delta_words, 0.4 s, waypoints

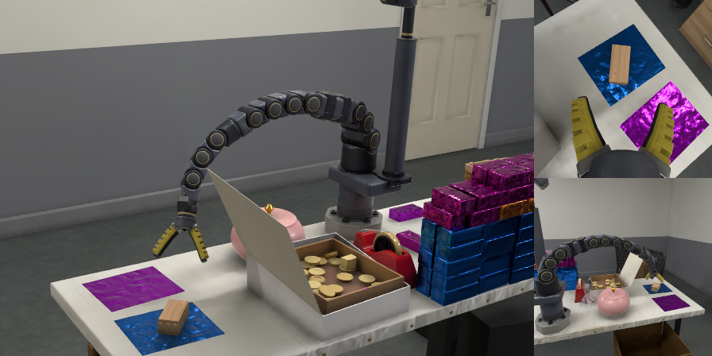R -163 775 1652, -8 82 -57, -99 0 15, 75. Camera 894, 1 33 94, 100 -4 0

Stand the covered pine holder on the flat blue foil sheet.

R left 1 up 2 away 1 tipaway 0 close 1
